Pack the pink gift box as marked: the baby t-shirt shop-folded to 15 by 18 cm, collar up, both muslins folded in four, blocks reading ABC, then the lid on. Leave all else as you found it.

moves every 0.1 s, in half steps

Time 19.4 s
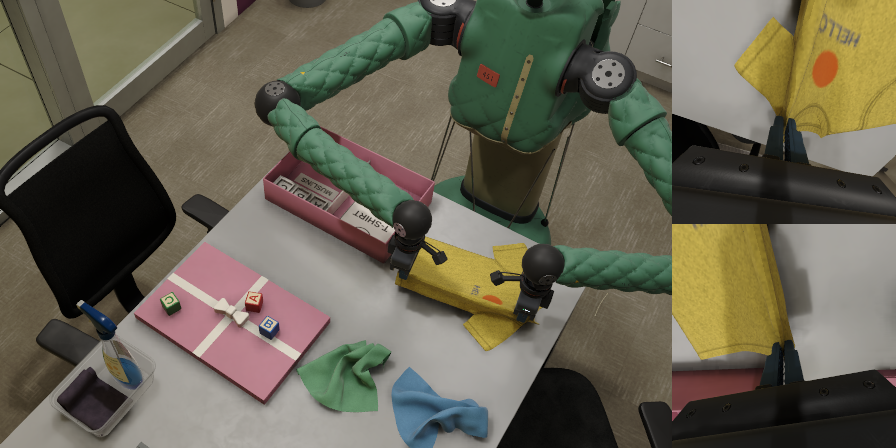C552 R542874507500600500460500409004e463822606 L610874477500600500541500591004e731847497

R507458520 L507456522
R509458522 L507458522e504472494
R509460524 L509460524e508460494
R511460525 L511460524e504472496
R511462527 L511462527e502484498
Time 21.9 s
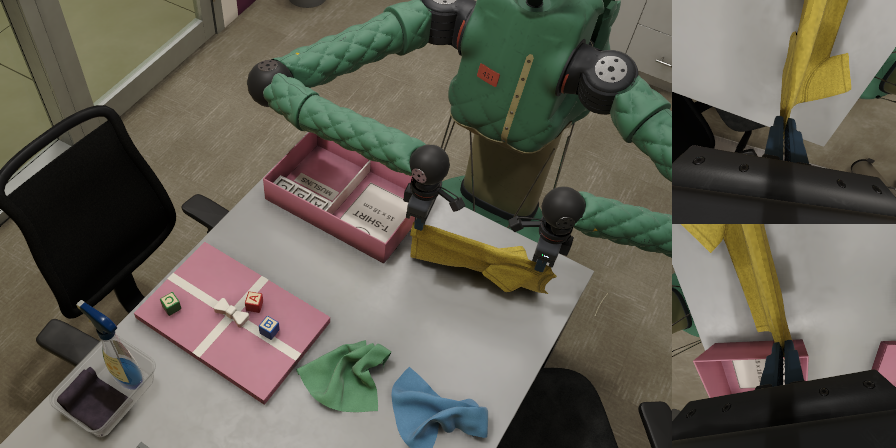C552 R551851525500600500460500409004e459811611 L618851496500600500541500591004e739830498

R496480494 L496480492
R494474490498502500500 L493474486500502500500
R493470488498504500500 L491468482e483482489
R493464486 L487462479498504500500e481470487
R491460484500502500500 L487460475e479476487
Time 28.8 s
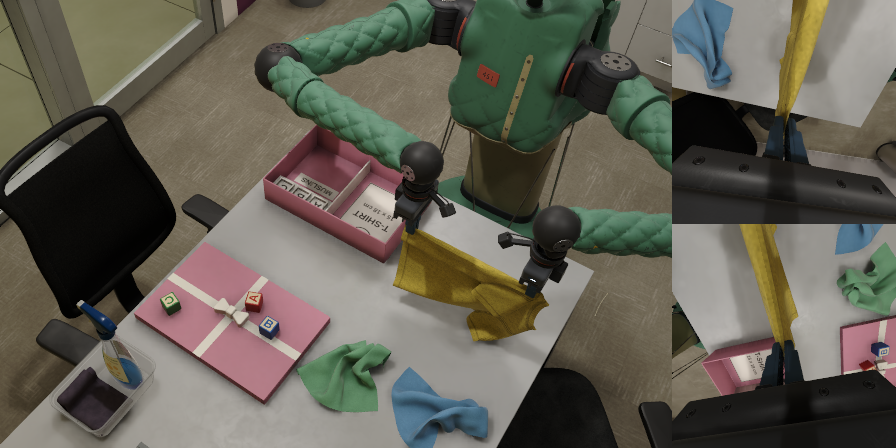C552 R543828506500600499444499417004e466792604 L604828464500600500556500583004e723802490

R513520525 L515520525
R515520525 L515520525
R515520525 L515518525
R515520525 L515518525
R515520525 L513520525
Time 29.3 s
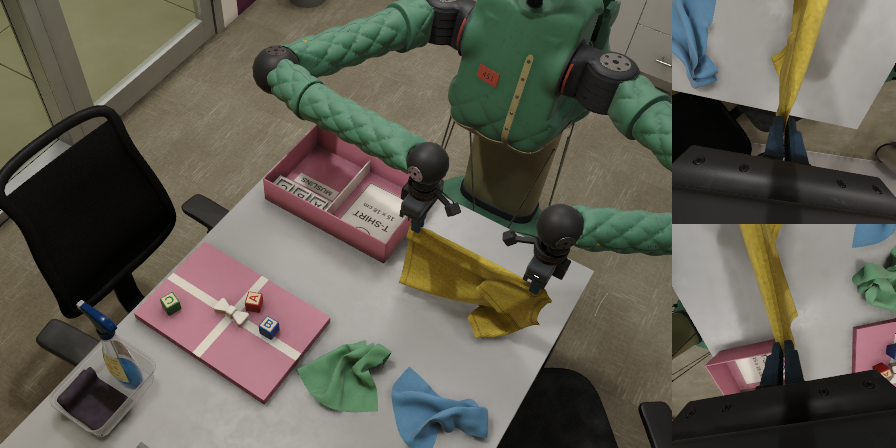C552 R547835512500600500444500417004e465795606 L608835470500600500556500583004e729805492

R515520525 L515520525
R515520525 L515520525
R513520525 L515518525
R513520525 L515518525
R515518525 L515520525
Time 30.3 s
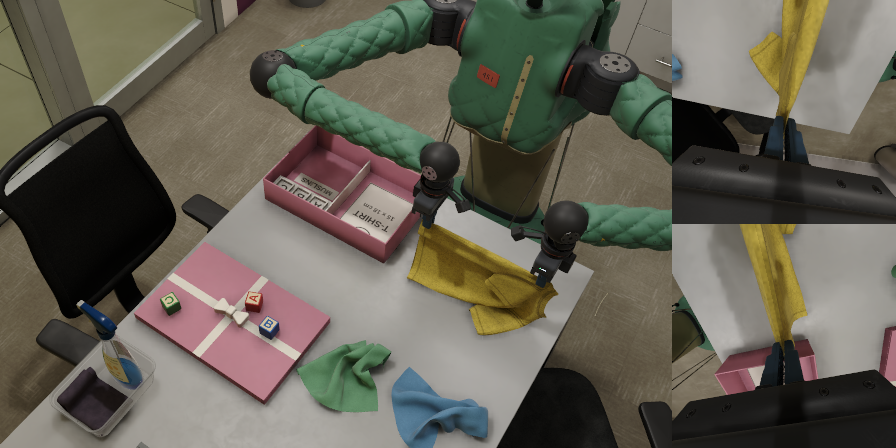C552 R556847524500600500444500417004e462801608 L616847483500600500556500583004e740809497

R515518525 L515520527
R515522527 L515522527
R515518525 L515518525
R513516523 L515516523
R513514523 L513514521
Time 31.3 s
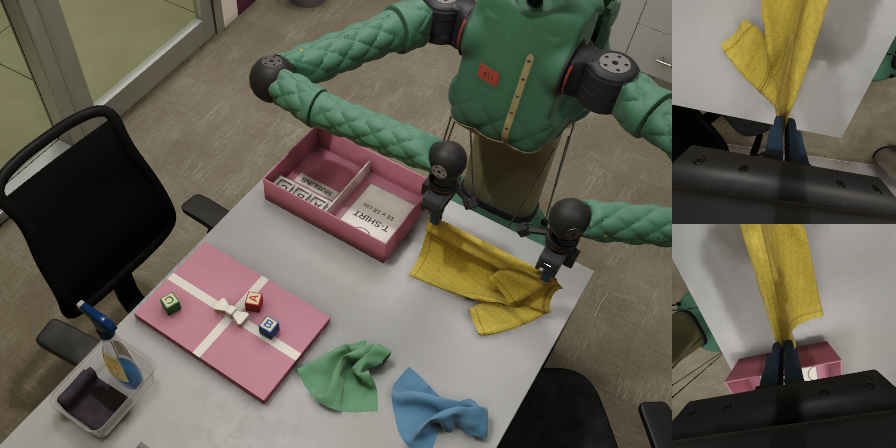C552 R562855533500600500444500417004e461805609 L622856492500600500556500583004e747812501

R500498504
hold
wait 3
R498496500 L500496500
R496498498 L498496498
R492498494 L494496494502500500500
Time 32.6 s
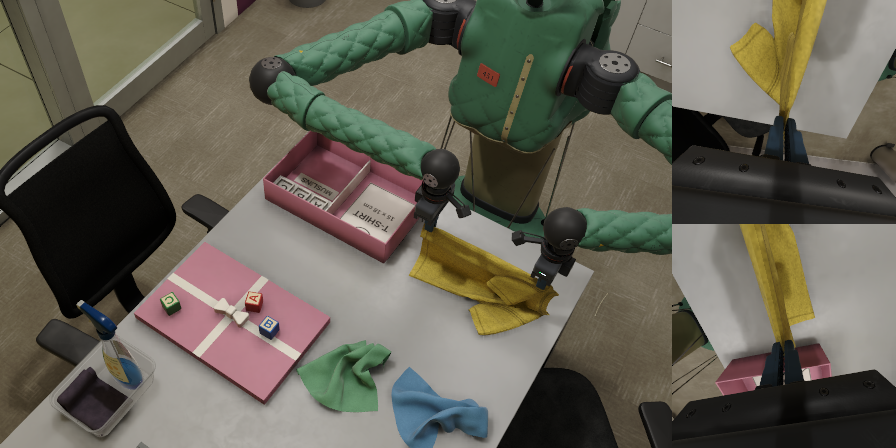C552 R557856527502600503444504417004e461807609 L619856486502600503556496583004e743812498

R481498479506498496500 L485498481506498496500
R481502479506498496500 L485500483506498496500
R483506479508498496500 L487504483508498494500
R485508481510498494500 L487508483510498494500e467500482
R485508481510498494500 L487510483510498494500
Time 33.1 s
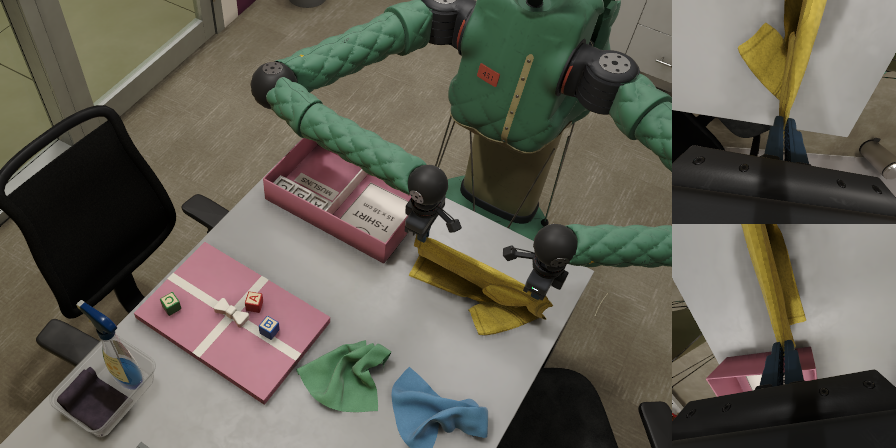C552 R553857521507599510446512417004e462809607 L615857480507599511554487583004e736812495

R485510481508498494500 L487508485508498494500
R483512481508498494500 L487510485508500492500
R483512481510500494500 L487512485510500492500
R485512481510500494500 L487512487510498494500
R487514483510498494500 L489514484508498494500
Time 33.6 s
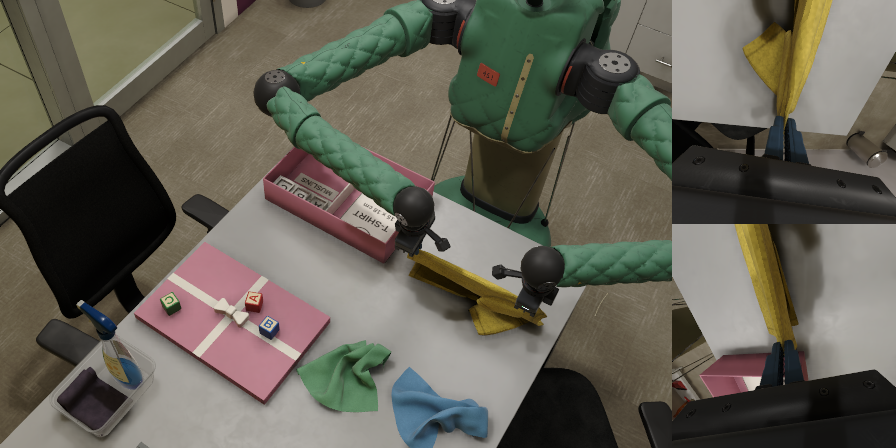C552 R548861515513597519448523418004e464813604 L612861475513597520552476582004e728814491

R487514485508498494500 L489514486508498494500
R487514485508498494500 L487514489508498494500
R489512488508498494500 L490512490508500494500
R492510490506500496500 L494508492506500496500
R494506494504500498500 L496504494504500498500
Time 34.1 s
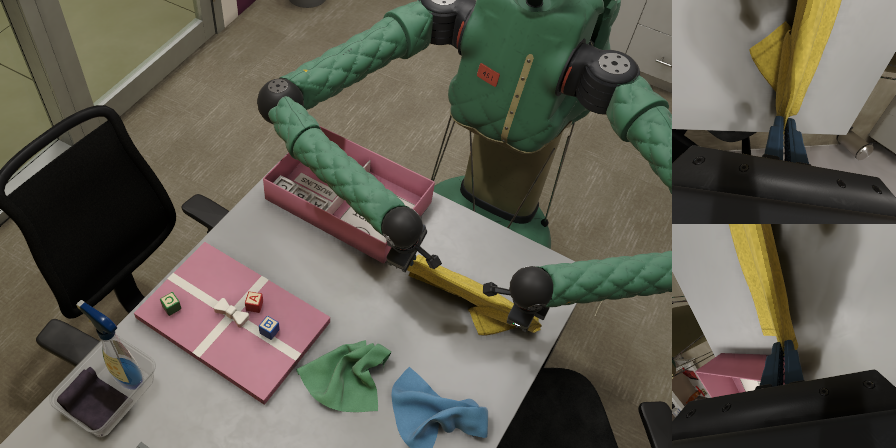C552 R545866510519594527451533419004e466818602 L609866472518594527549467581004e721816488

R496502498502500498500 L498502498502500498500
hold
hold
hold
hold
hold
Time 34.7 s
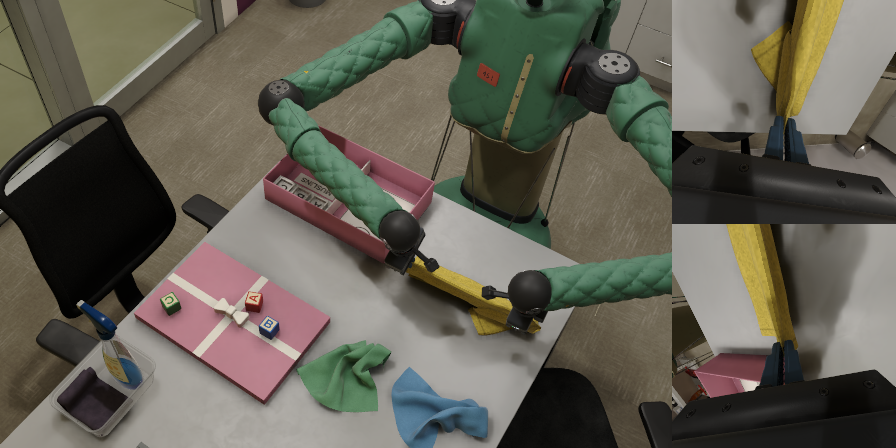C552 R545866509520594528451534420004e466818601 L609866471519594528549466580004e721816488

R500498502502500500500 L498498500502500498500
R498500498502500498500 L498500498
R494506494504500496500 L496504496504500496500
R492510492506498496500 L494508494506498494500
R489514488508498496500 L490512490508498494500
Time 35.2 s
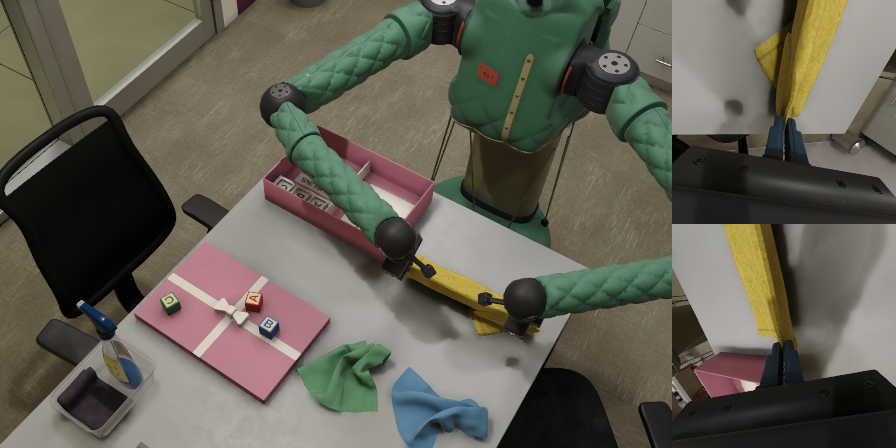C552 R544868508522592532453538421004e467820600 L607868469522592532547461579004e718817487

R489516486510498494500 L489516488510498494500e461506488
R489518486512500491500 L489518488510500492500e455494486
R489520486512500493500e517518483 L489518488510500492500e453486486
R489520486510498494500e523518475 L489518488510498492500e451494488
R489520486510498494500e525522475 L491518488510498492500e453496490
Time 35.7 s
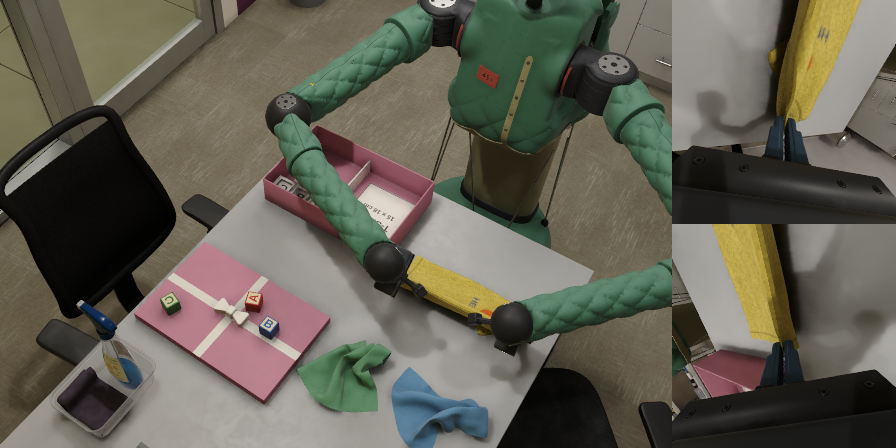C552 R541874503528587541457550425004e471824596 L604874465528586542543450575004e709815484

R489520488510500492500e525510473 L491522488510500492500e453490486
R490526490510500494500e523498475 L492524490508500494500e451496486
R492522490508500494500e523502475 L492522490508500494500e453498488
R492522490508498494500 L494520490508500494500e454494492
R492518492506498496500 L494516494506500496500e453500490
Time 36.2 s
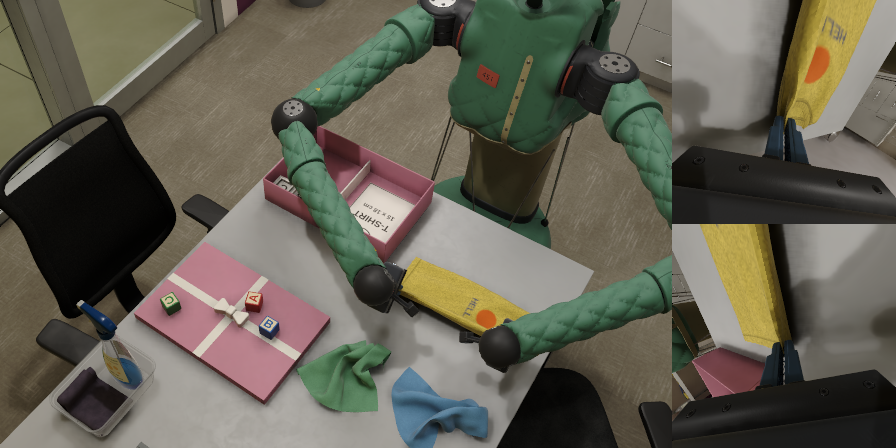C552 R538882499533581549461559429004e475825592 L602881462534581549539441571004e700811482

R494514494506500496500 L494514496506500496500e464512494
R498508498 L498510498e472514495
R498506500 L498504500502500498500
R498500502500500500500
hold
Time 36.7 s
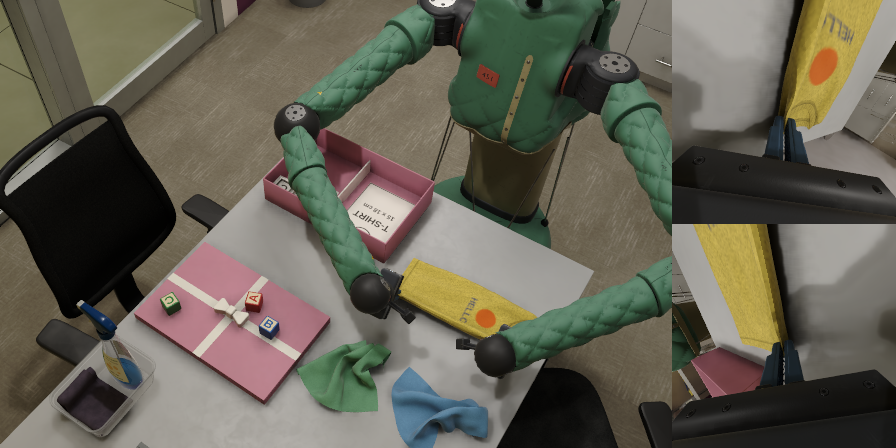C552 R538884498535579551462561431004e477827590 L602884461535579551538438569004e697812482

L500498502
R500496502
hold
hold
R500496502500500500518 L500496504500500500518
hold
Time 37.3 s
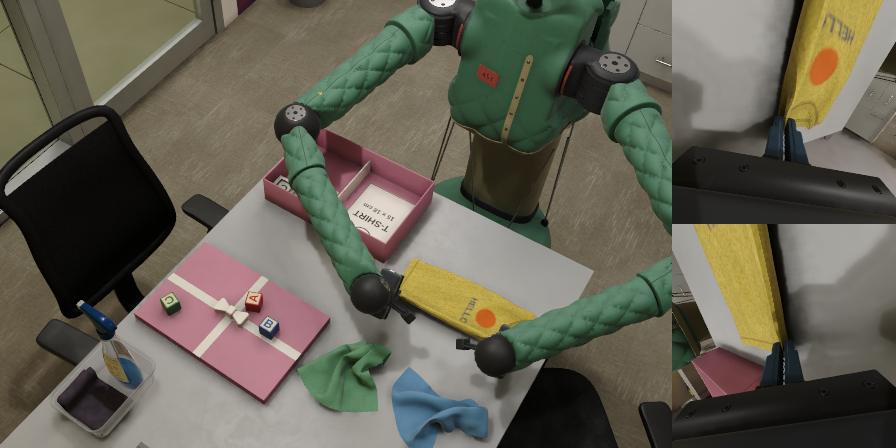C552 R538884498535579551462561431004e477827590 L602884461535579551538438569010e697812482

L500496502
hold
hold
hold
hold
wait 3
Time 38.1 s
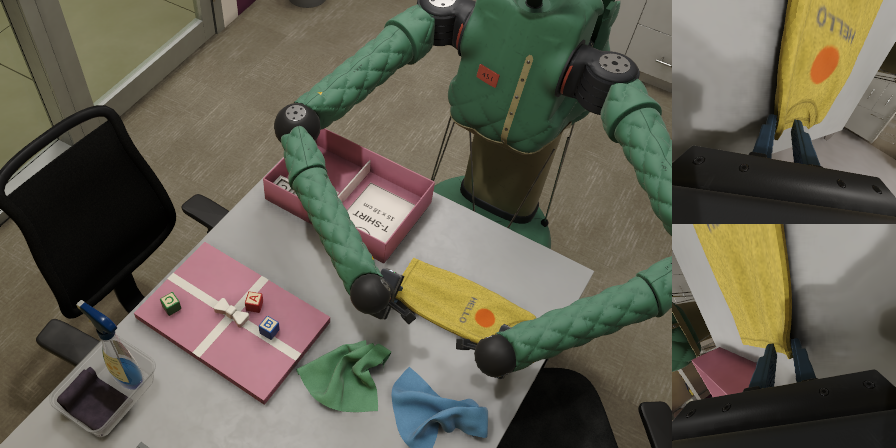C552 R538884498534579551462561431022e477827590 L602884461535579551538438569022e697812482

R498494502e513500485 L498492500
R496490498e513488485 L496488498
R494482494e517490481 L494482494e470488497
R492476490500500500503e519496481 L491478488500500500503e466474498
R487474489e519492479 L489472486e466478496
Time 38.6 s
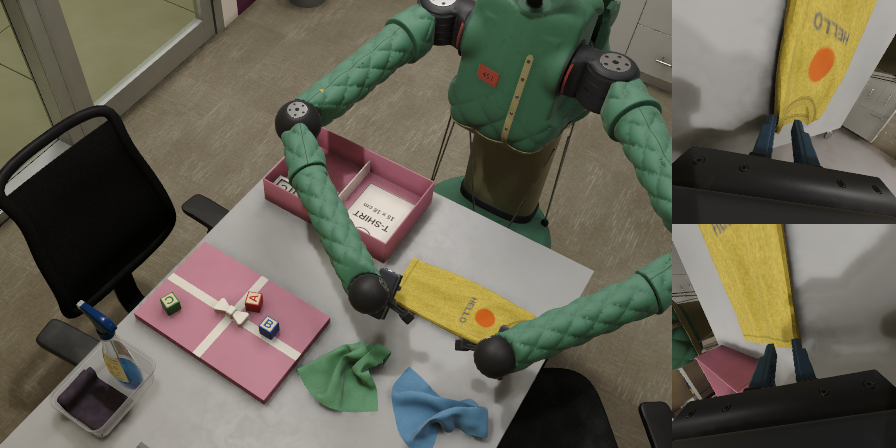C552 R536880496534579551462561431022e478823589 L600880459535579551538438569022e695808482

R487476489e519484479 L489474488
R494480492e519476479 L492478492
R498488496e519484479 L496486496
R498490498e517492483
hold
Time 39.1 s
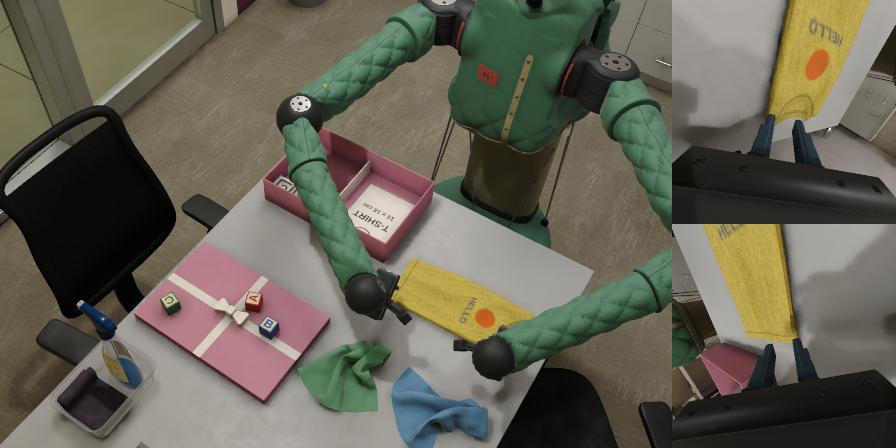C552 R534877494534579551461561431025e479816587 L599877457535578551538438569025e692805481

hold
R500500504
hold
hold
R502494502500502502500 L500494504496498500500
R502492502500504504504 L500492506494496498504
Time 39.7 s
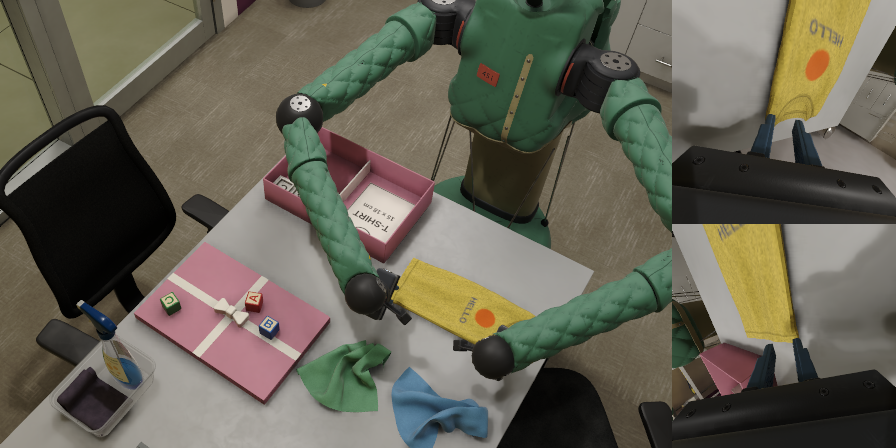C552 R534877494534579551461561431025e479816587 L599877457535579551538439570025e693805481

R506486500498508508500 L502486510492492498500
R508482498499514512507 L503482514488488499508
R510478496499518514500 L503476518484484499500
R512476493499522518504 L501474520480480499504
R514474491499524520500 L501474522480480497500
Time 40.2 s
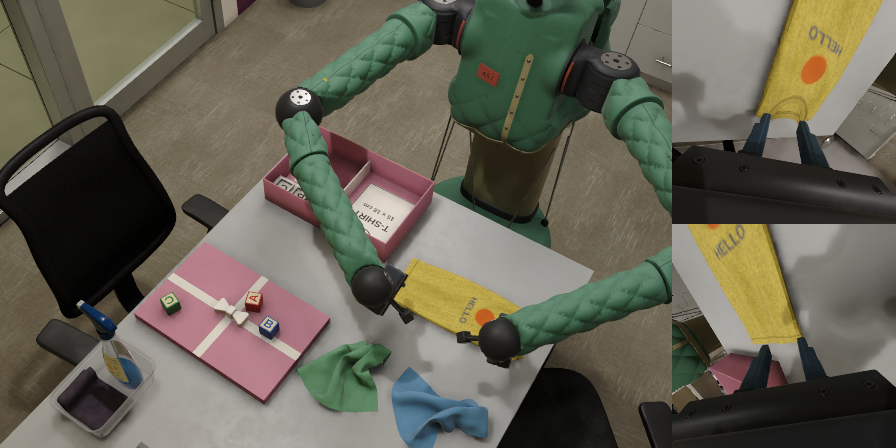C552 R537873492531583546445555438037e479811587 L599873460530585544527448581037e699801483

R516474491497524520504 L501474524480478497504
R516478491497524518500 L499476524480476499500
R516478491499526518500 L499478524480476501500
R518480491499526518500 L497480526480476501500
R518482491497526518504 L499482526480474499504e510484506
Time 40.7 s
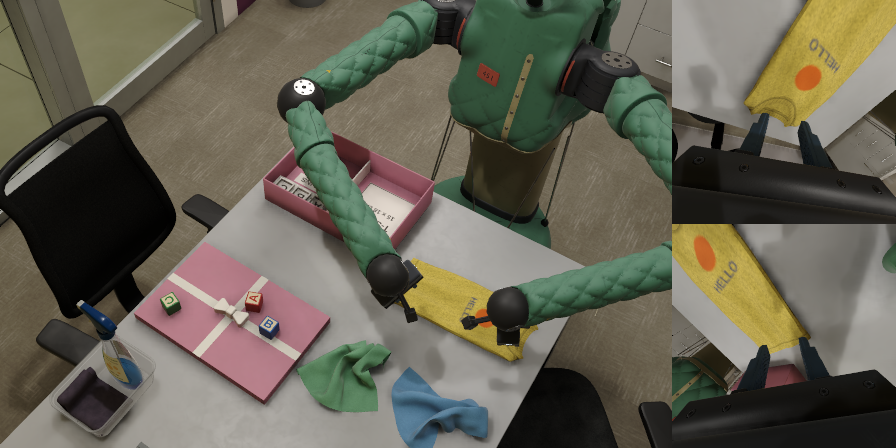C552 R542867489525589538422542453041e480802586 L599867466522592532507465594041e707797485

R516486491497526516500e519482485 L497488526482474499500
R518490491497528514500 L495488526484474501500
R520490489497528514500 L495492528484474503500
R520496489499526514500 L495496528484472503500
R522498491499526514500 L495498528484472501500
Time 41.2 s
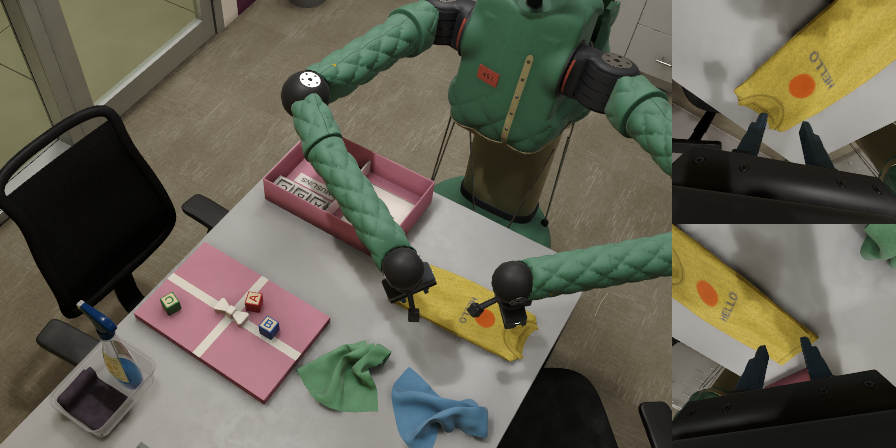C552 R547866486521593530408529475045e483796584 L598866473514597522482481597045e713793487

R522496491497526514500 L493496530484474503500
R522496493497526512500 L492496532484472503500
R524498495497526512500 L490496533486472503500
R524500495497528512500 L488498533486472505500e498494500
R524498493497528512500 L487500531486472505500
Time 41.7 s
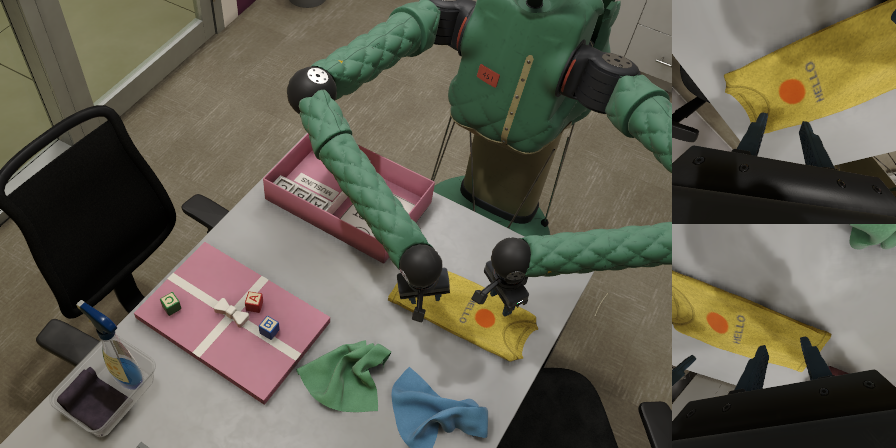C552 R553866483516596523401516499045e487791582 L596866481508599510458494590045e716792488

R526500495496526510500 L488500535488472505500
R528502497496526510500 L486500537488472507500
R528502497496526510500 L484502535488470507500
R530500495496526508500 L484502535488470507500
R528502497496526508500 L484504537490472506500
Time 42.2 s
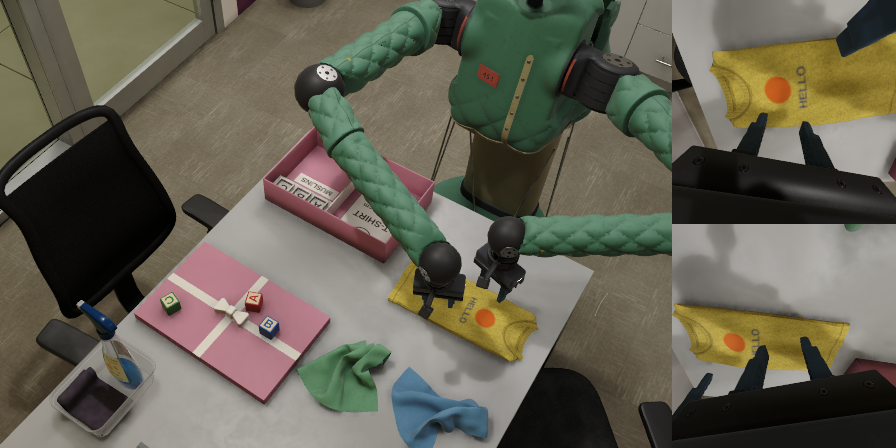C552 R561867481511598517403507523045e492786579 L592867490501600500434501575045e716791488

R530506497496526508500e529492479 L482506537490472506500e482498495
R532506498496526508500 L480506537490472508500e478494495
R530506499496524508500 L480506537492472508500e478502493
R524506499496520506500 L484506533494476506500
R520504497498516504500 L487506525494482504500
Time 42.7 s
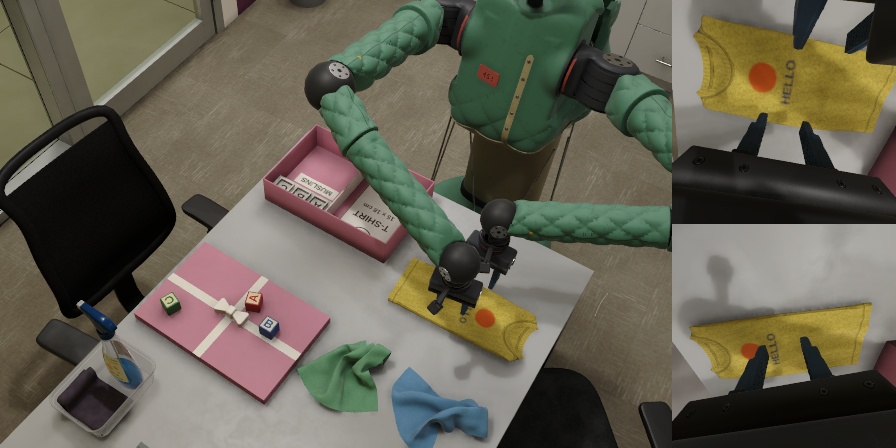C552 R569869480507599512411501545045e497782576 L587870499495600491417501556045e712789487

R512504499498512502500 L491504518496488504500
R506502502 L495500512498492504500
R502498502500502500500 L496498506
hold
hold
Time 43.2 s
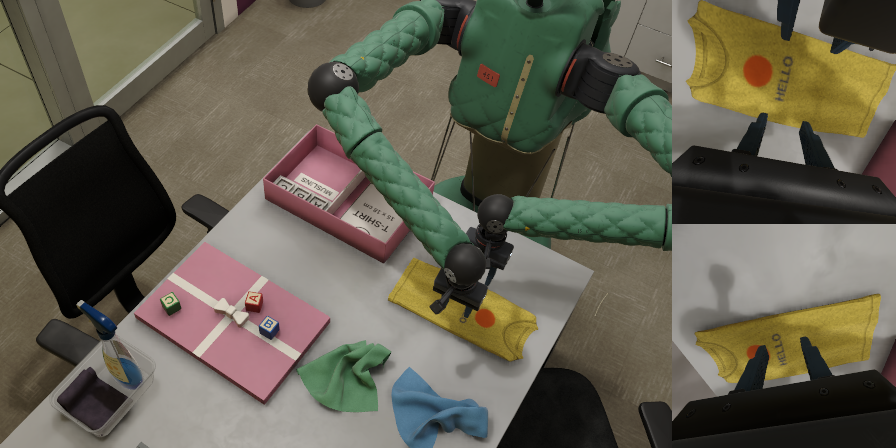C552 R571870479507599511414500550045e499781575 L586871501494599489413500550045e710790487

hold
R500500504 L498500504
R498504504498502500500 L498502506
R494508504 L496506508500502498500
R492512504498502502504 L492512510502504498504
R492520504498502502500 L490520510
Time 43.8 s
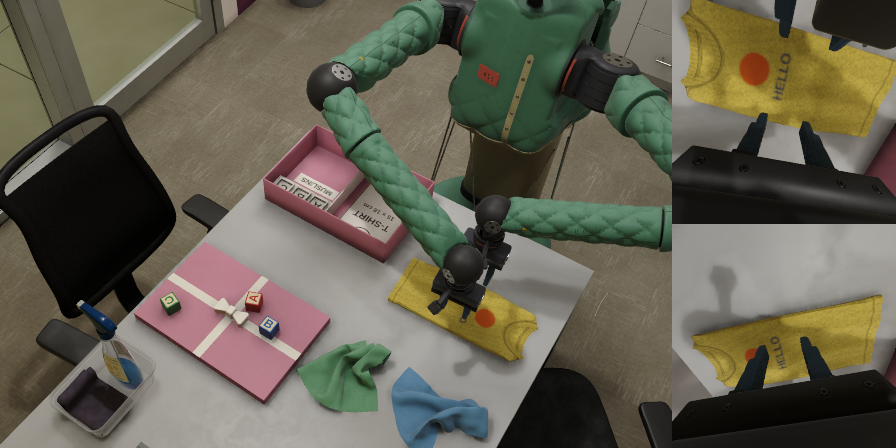C552 R570873480506599510414500551045e498782576 L585873502494599490414500551045e709791486

R494524506498502502500 L492524510500502498500
R494528506 L494528508500502498500
R494528504498502500500 L494528506502502500500e482512495
R494528502 L496528506e488516495
R496526504 L498526504e490518494
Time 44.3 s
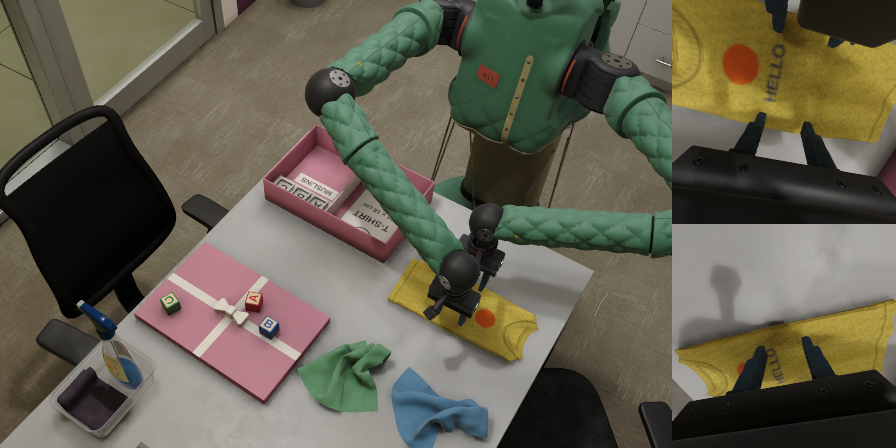C552 R568881480505599509415500553049e497786575 L583881504495599491415500553049e705794485

R500524504 L500524504
R500518502 L500516504
R500510502 L500510504
R500504502 L498506502
hold
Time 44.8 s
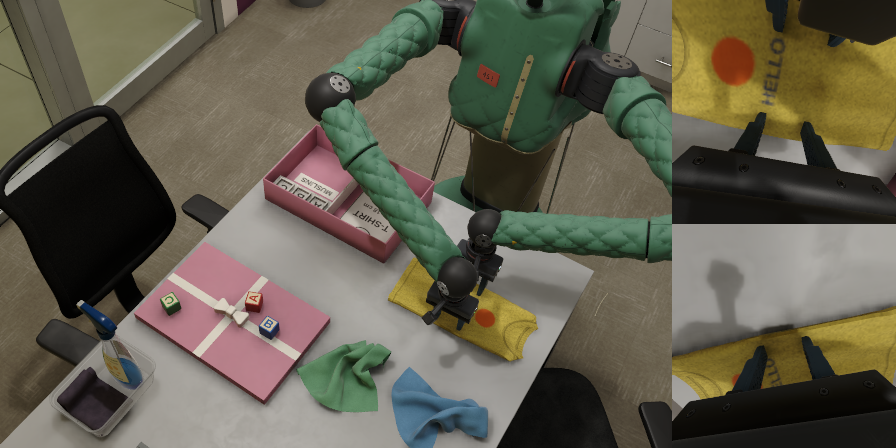C552 R568886480506599509415500553049e497789574 L583886504495599491415500553049e704796484

hold
hold
R500498504 L500500502
R500502504
R498504502 L500502502
R500504502
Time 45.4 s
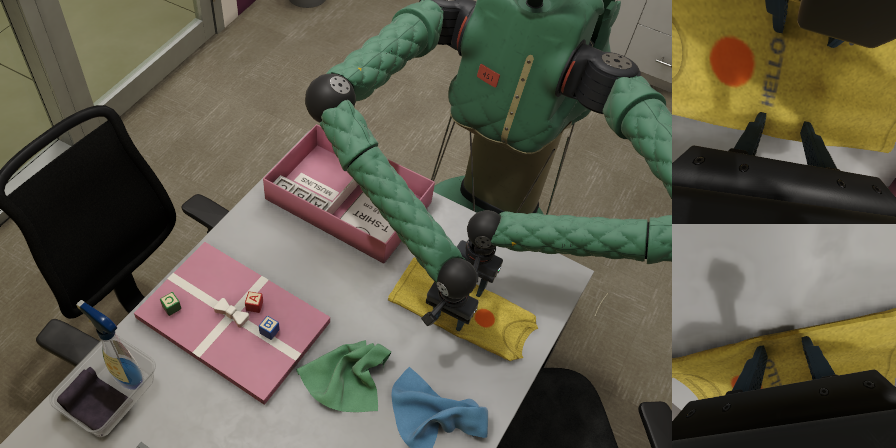C552 R568887480506599509415500553049e497789574 L583887504495599491415500553049e704796484

R500504504 L500502502
R500504504 L500502502
L500504502
L498504502
R500506504
hold
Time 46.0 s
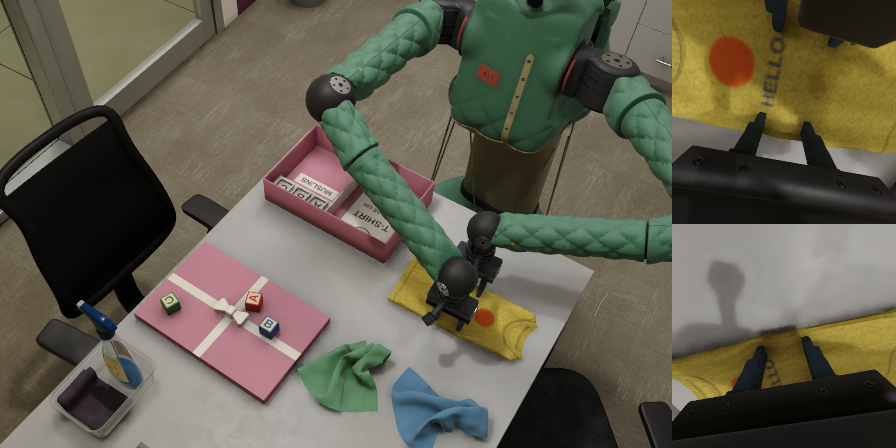C552 R568887480505600508415500553049e498790574 L583888504495599491415500553049e704797484

R500504504
hold
R500504504500500500493 L500504502500500500493
L500502502
hold
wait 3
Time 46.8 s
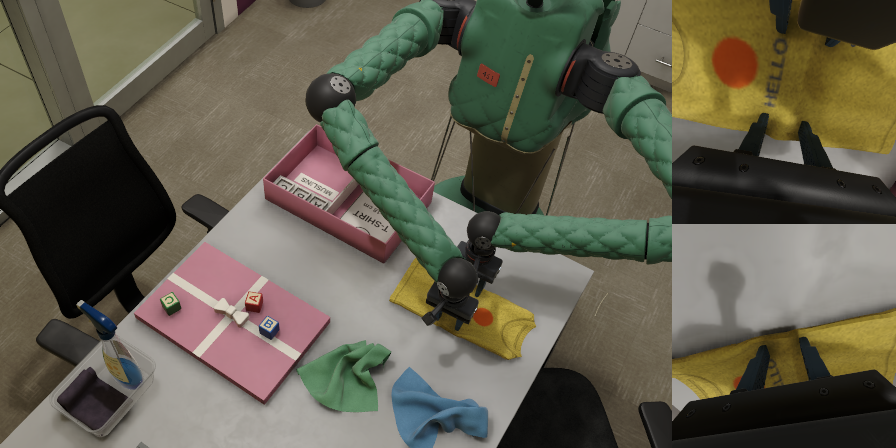C552 R568887480505600508415500553043e498789574 L583888504495599491415500553043e704797484

R500504504502500500493 L500502502498500500493
hold
hold
L500504502
R500504504500500500494 L500504502500500498494
L500502502
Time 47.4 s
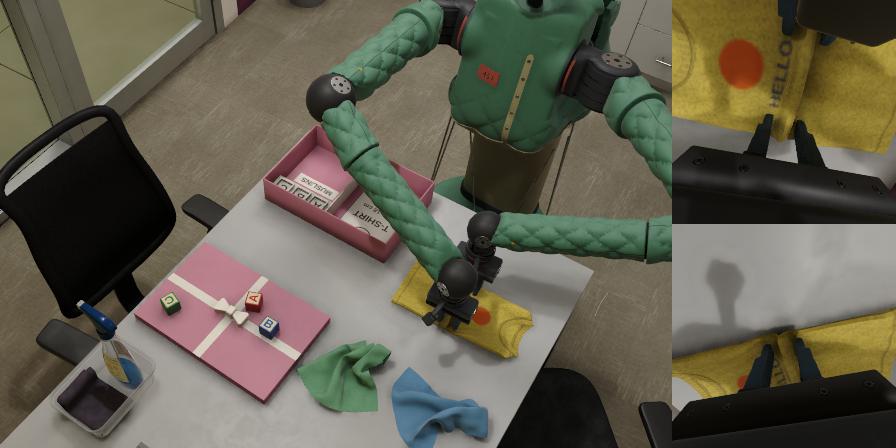C552 R568887480505599509415500553030e498790574 L583888504495599491415501553030e704797484

hold
hold
R500504504500500500493 L500502502500500500493
hold
hold
L500504502
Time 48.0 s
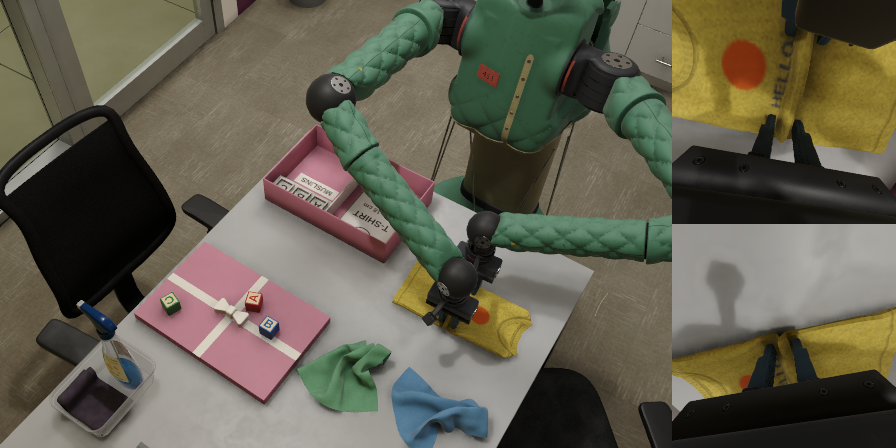C552 R568887480505600508415500553024e498789574 L583888504495599491415500553024e704797484

R500504502500500498493 L500504502500500500493
hold
L500502502
hold
R500504504500500500494 L500502502500500500493
hold
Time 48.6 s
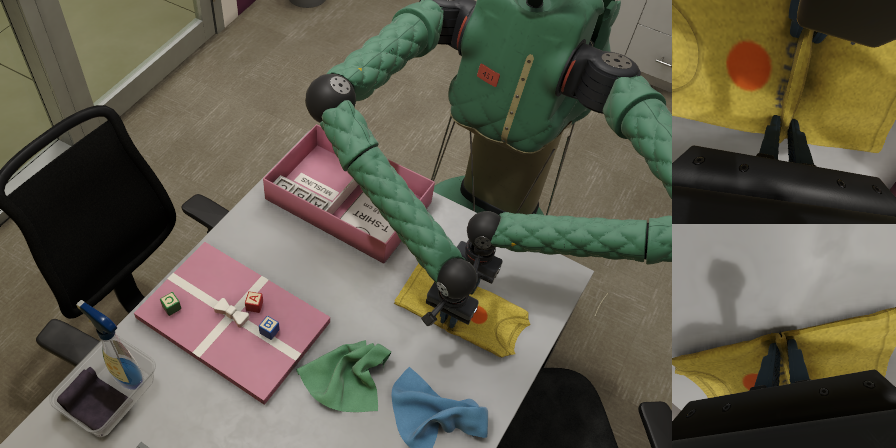C552 R568887480506599508415500553013e497790574 L583888504495599491415500552012e704797484

L500504502
hold
R500504504500500500494 L500502502500500498494
R500504504500500500494 L500502502500500498494
hold
hold
hold
hold
hold
R500506504 L500504502
hold
R500504504 L500502502
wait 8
L500504502
hold
L500502504
hold
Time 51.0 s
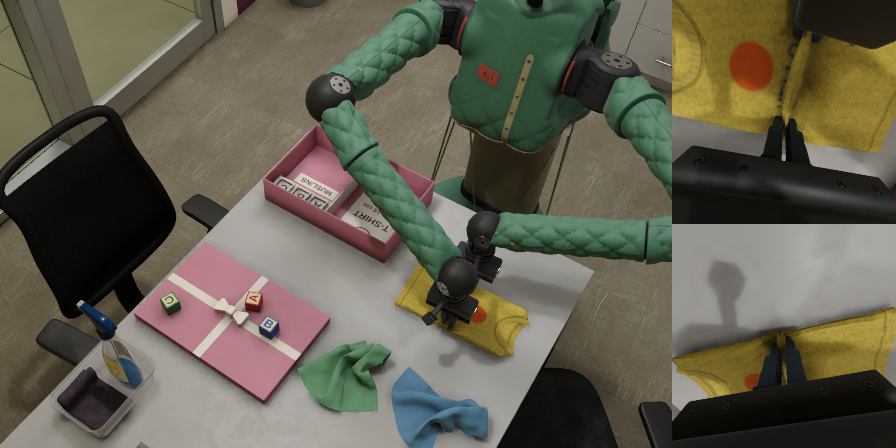C552 R568887480505600508415500553008e497790574 L583888504495599491415501553006e704797484

hold
L500504502
hold
L500502502
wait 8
L500504502
hold
L500502502
hold
hold
hold
hold
hold
L500504502
hold
L500502502
hold
hold
hold
hold
hold
hold
L500504502
hold
L500502502
hold
hold
R500502504 L500498502
R500490504e508504492 L500488502e496492498
R500472504e508488492 L500470502e496478498
R500454504e506476494 L500452504e498468498
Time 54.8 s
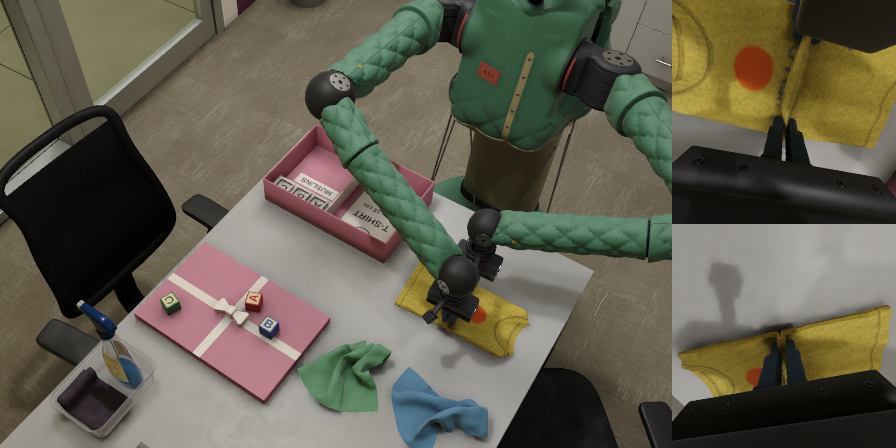C552 R568884480505599509415500553008e497787574 L583883503495599491415501553006e704794484

R500450504500500500500e506474492 L500450506e498466498
R500454504e508474492 L498454504e496466498
R498462502e508480492 L498462502e494470498
R498466500e508484492 L498466502e496474498
R500468502e508486492 L500468502e496476498
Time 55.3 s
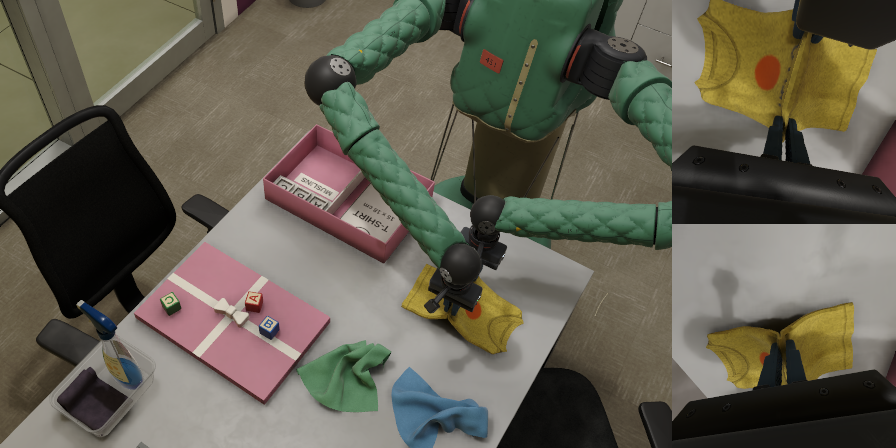C552 R568873480505599509415500553008e497776575 L583873504495599491415501553006e704784484

R500468504e506486492 L500468502e496476498
R500464504e506482492 L500466504e496474498
R498462502e508482492 L498464504e494470496
R500464502e508482490 L498464504e494472498
R500474502e508486490 L500472502e494476496
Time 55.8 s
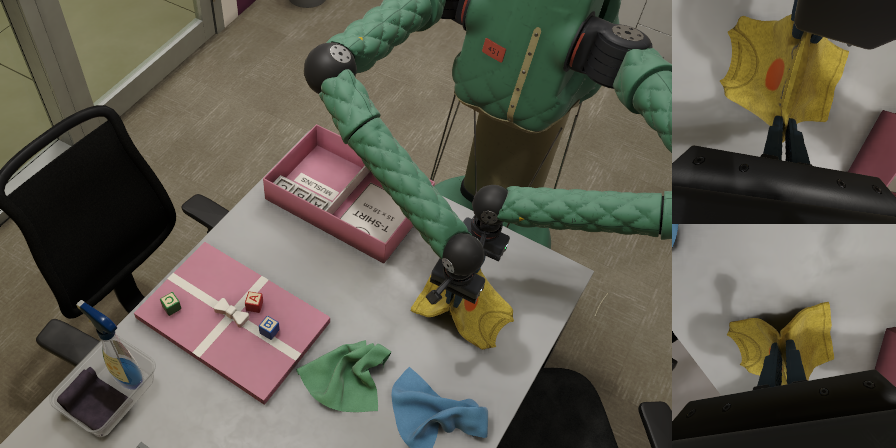C552 R568864480505599509415500553008e497767575 L583864504495599491415501553006e704775484

R500484502 Le496486496
hold
hold
hold
hold
hold
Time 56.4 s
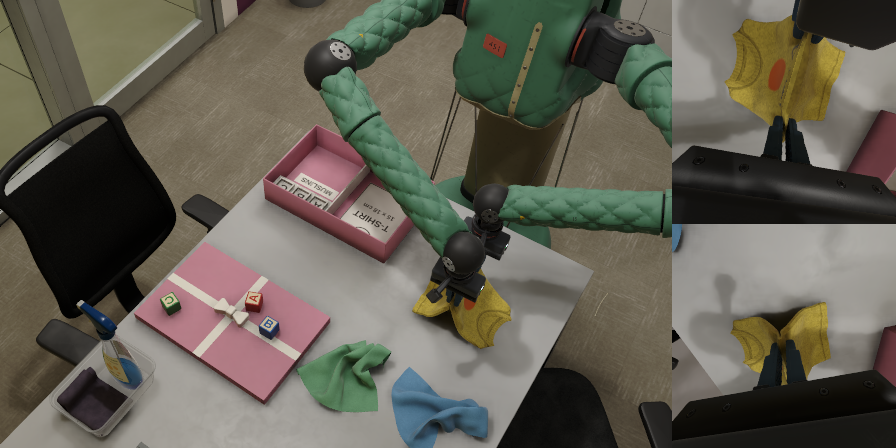C552 R568863480505599509415500553008e497765574 L583863504495599491415501553006e704772484

hold
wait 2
R500494502 L498494502
R500488502 L498488504
R498480504 L500480504
R498472504 L500472504
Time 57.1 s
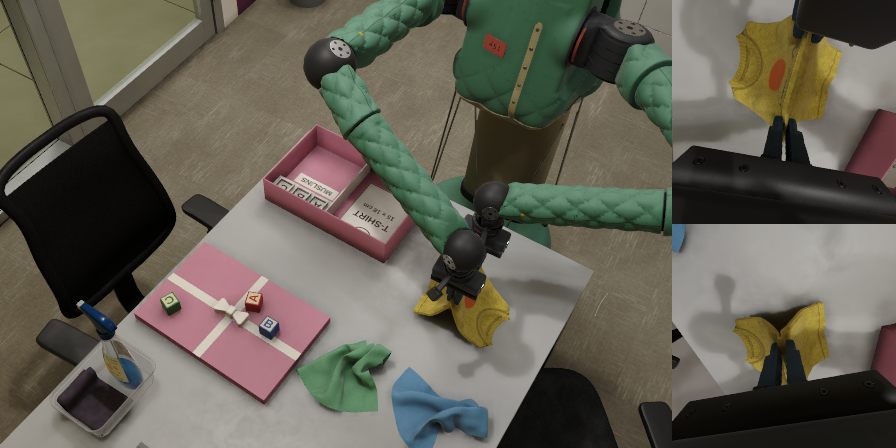C552 R568861480505599509415500553008e497764575 L583861504495599491415501553006e704772484

R500464504 L500464502
R500458502 L498460502
R500456502 L500458504500500500500
R500458502 L500456504e500482504
R498456502 L498454502
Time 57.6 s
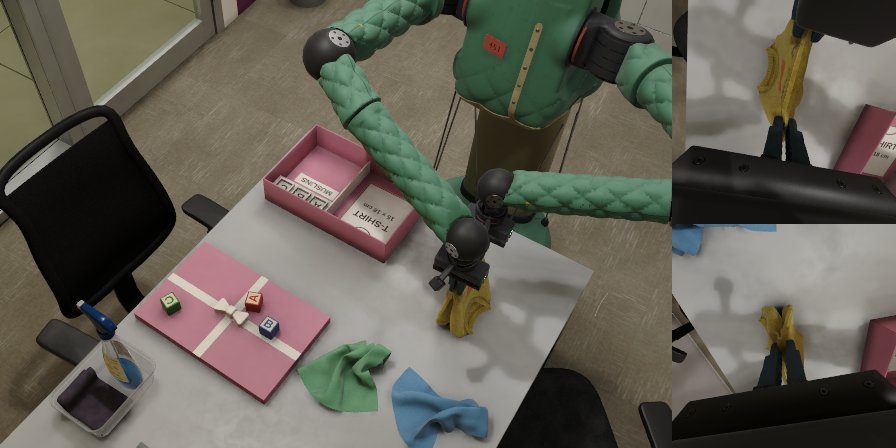C552 R569851480505599509415500553008e497759576 L583850504495599491415500553006e706767485

R498454504 L498454502
R500454504 L500456504
R502458504 L500460504
R500464502 L500464502500500502500
R500472502 L500470502
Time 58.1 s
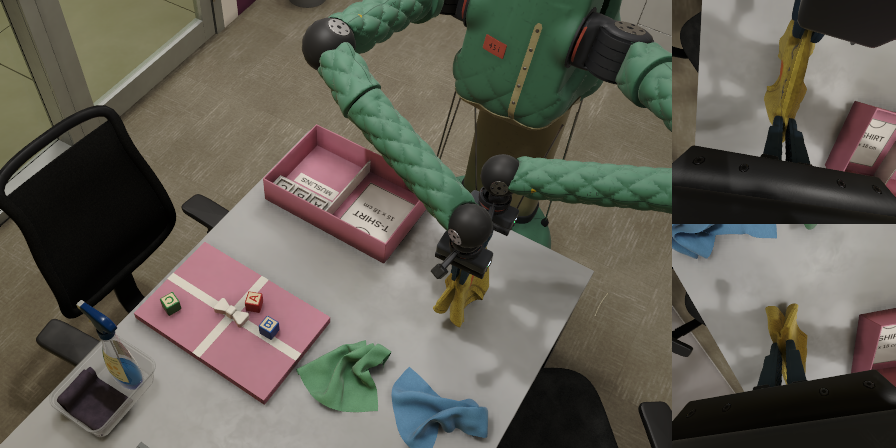C552 R568840480505599509415500553008e497753578 L583840504494599491415500553006e708763487

R500480502 L500480502
R498486502 L498486504
R498490504
R500494504
hold
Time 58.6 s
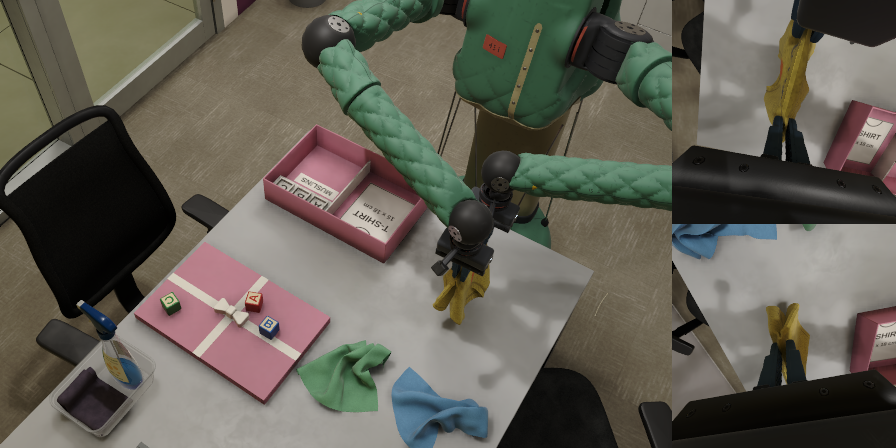C552 R568838480505599509415500553008e497752579 L583838504494599491415500553006e708762487

hold
L500496502
hold
hold
hold
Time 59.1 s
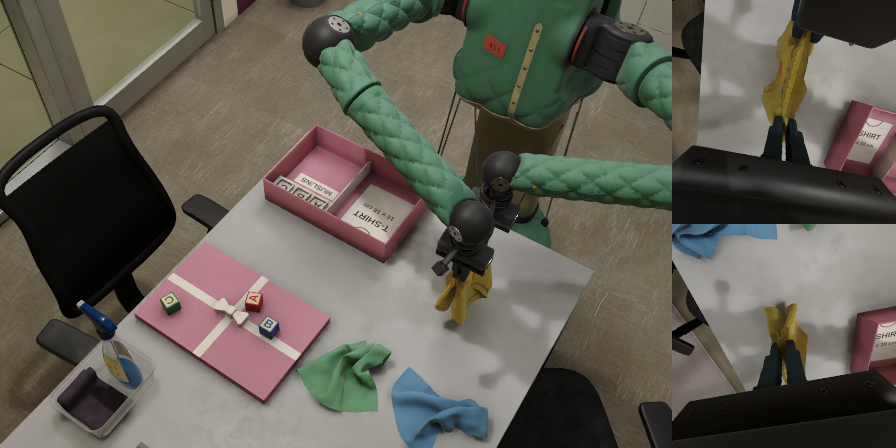C552 R568838480505599509415500553008e497752578 L583838504494599491415500553006e708762487

hold
hold
hold
hold
hold
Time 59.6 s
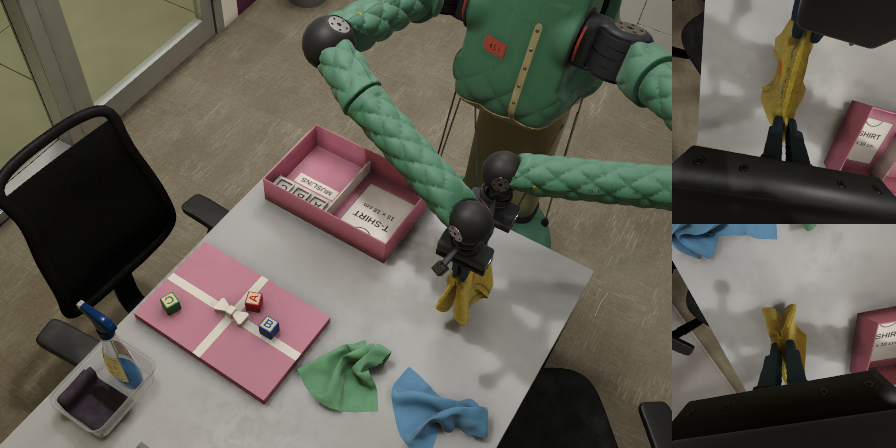C552 R568838480505599509415500553008e497752578 L583838504494599491415500553006e708762487

hold
hold
hold
hold
hold
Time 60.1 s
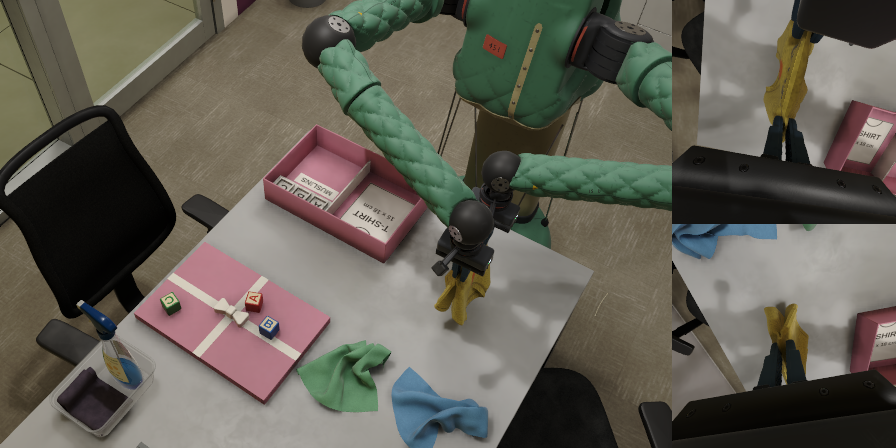C552 R568838480505599509415500553008e497752578 L583838504494599491415500553006e708762487

hold
hold
hold
hold
hold
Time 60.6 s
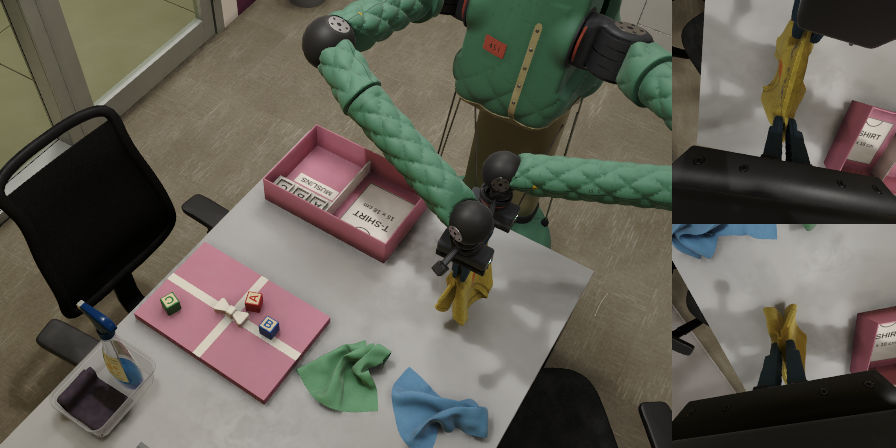C552 R568838480505599509415500553008e497752578 L583838504494599491415500553006e708762487

hold
hold
hold
hold
R498494504 L498496504500502500500
R494492506500502500500 L498494506
